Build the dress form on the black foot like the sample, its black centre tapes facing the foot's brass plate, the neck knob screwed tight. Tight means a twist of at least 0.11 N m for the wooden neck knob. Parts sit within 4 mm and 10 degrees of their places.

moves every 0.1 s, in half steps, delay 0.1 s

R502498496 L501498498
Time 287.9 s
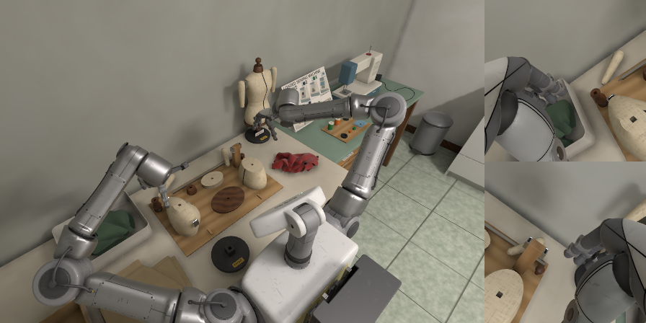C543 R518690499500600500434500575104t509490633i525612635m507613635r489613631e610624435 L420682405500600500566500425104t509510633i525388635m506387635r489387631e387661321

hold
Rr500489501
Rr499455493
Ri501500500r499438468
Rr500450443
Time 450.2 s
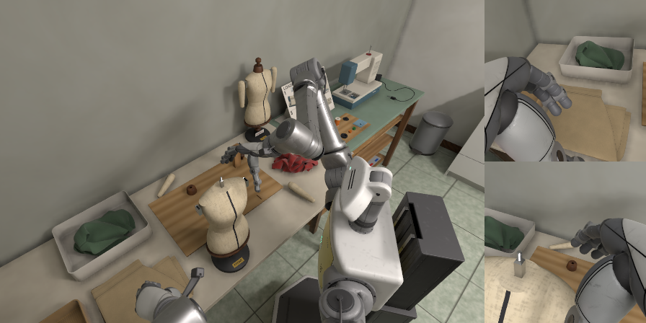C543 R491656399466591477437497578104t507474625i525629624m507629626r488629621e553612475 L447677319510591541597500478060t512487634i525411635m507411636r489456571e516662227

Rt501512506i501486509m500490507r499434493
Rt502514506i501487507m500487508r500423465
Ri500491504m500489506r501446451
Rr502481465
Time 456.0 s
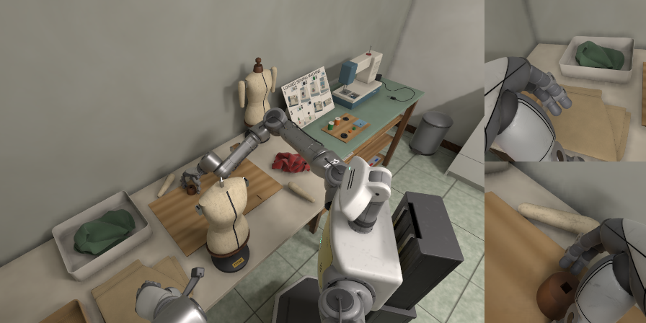C543 R426759477489598483416500555067t512509634i526592635m507593635r489543571e532679504 L447677319509591541597500478060t512487634i525411635m507411636r489456571e516662227

Rt503516500i500492500m500494501
Ri500493500m500494501
Ri500494500m500494500
Ri500494500m500493500
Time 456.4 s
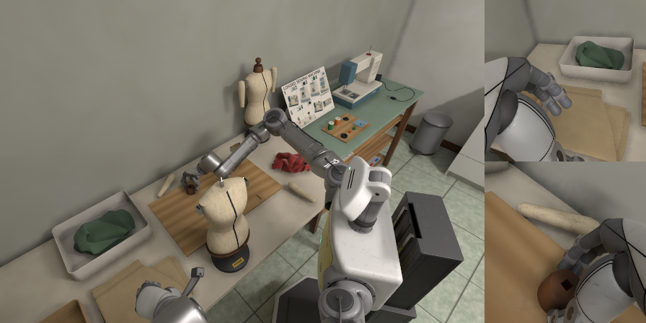C543 R426759477489598483416500555046t514523634i525584635m507586636r489543571e532679504 L447677319510591541597500478060t512487634i525411635m507411636r489456571e516662227

Rt501505500m500493500
Rt501508499i500494500m500493499
Rt502511499i500494500m500493499
hold
Rt502512499
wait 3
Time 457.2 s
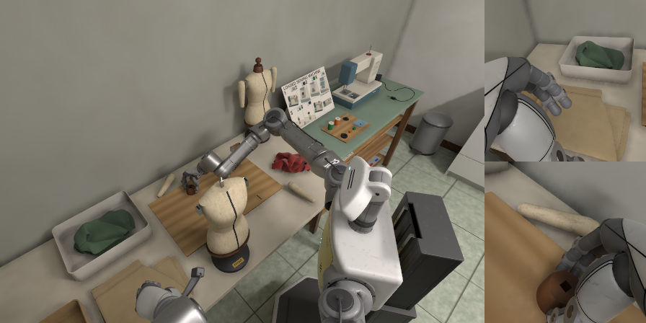C543 R426759477489598483416500555043t514523635i526581636m507582637r489543571e532679504 L447677319509591541597500478060t512487634i525411635m507411636r489456571e516662227

R502476501
R503450499
R504424497
R507416492
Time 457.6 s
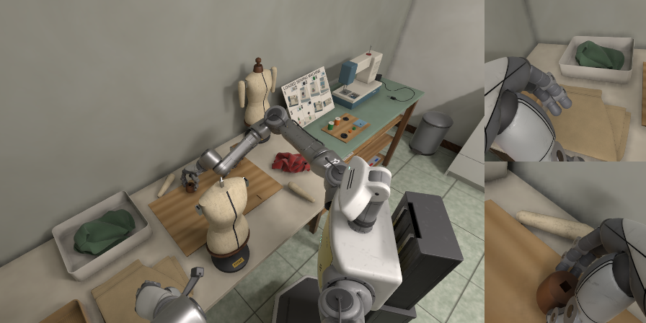C543 R426753477489598483417500555043t514523635i526581636m507582637r489543571e533677504 L447677319510591541597500477060t512487634i525411635m507411636r489456571e516662227

R512410482500498500500e511450497
R519410469500496500500e514446496
R528408458500496500500e515448494
R534412450500496500500e516454495
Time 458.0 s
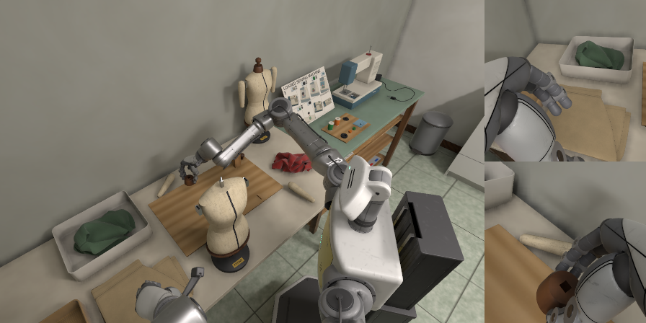C543 R428735473488598483416500554043t514523635i526581636m507582637r489543571e536667504 L447677319510591541597500477060t512487634i525411635m507411636r489456571e516662227

R534410446500496500500e515452493
R534412446500494500500
R535412444499494497500
R535412444499494497500
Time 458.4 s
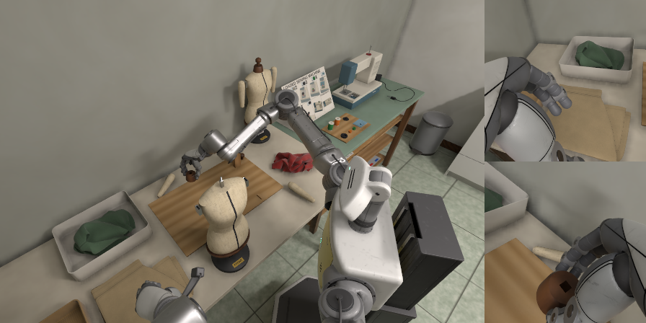C543 R435717462488598482414499551043t514523635i526581636m507582637r489543571e541657503 L447677319510591541597500477060t512487634i525411635m507411636r489456571e516662227

R534412446
R536410447500496500500
R536412447500496500500e508454482
R535412444500494500500e505452478
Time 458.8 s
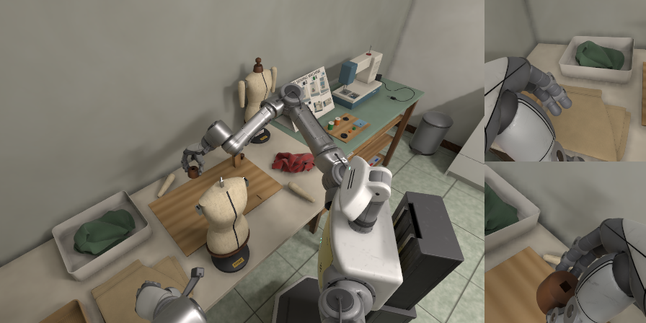C543 R442699451489598482413499548043t514523635i526581636m507582637r489543571e543649501 L447677319510591541597500477060t512487634i525411635m507411636r489456571e516662227

R535412444e504454477
R534412446499494497500e502458476
R533412448e503458474
R535412449500496500500e502458471
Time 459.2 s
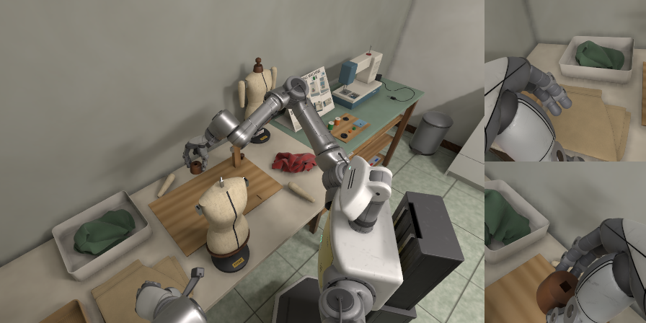C543 R449682439490598481411500545043t514523635i526581636m507582637r489543571e545639497 L447677319510591541597500477060t512487634i525411635m507411636r489456571e516662227

R536412447500496500500e502458471
R536412447500494500500e501458469
R534412446500494500500
R536412447500496500500
